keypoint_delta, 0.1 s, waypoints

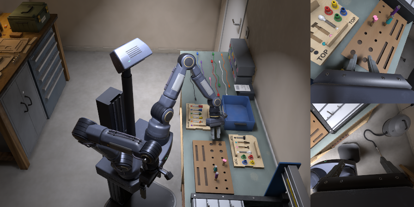R -18 1068 685, 0 100 0, -52 0 -85, 110. L 381 1342 1210, 6 83 -56, -90 -20 -40, 32. Base. Camera 1426, 0 66 75, 100 0 0

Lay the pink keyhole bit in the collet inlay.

R500500500 L523509421483476477493466449
